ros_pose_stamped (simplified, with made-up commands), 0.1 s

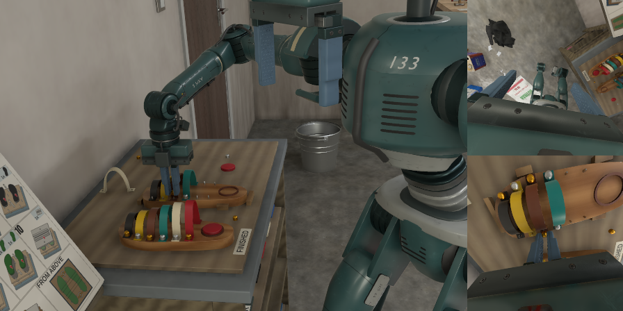R 337 -436 65, 0 0 -100, -77 64 0, 10. L 390 146 444, 0 0 -100, 0 -100 0, 110. Base. Camera 745 638 605, -44 -81 -38, -86 50 -7
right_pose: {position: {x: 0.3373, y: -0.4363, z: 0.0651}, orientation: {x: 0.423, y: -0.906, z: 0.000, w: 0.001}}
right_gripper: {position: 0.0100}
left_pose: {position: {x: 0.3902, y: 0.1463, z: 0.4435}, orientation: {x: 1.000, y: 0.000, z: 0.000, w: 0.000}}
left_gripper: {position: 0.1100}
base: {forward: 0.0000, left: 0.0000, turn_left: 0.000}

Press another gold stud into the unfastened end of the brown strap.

right_pose: {position: {x: 0.3376, y: -0.4359, z: 0.0653}, orientation: {x: 0.421, y: -0.907, z: 0.000, w: 0.000}}
right_gripper: {position: 0.0001}
left_pose: {position: {x: 0.3904, y: 0.1465, z: 0.4433}, orientation: {x: 1.000, y: 0.000, z: 0.000, w: 0.000}}
base: {forward: -0.0001, left: 0.0001, turn_left: 0.000}
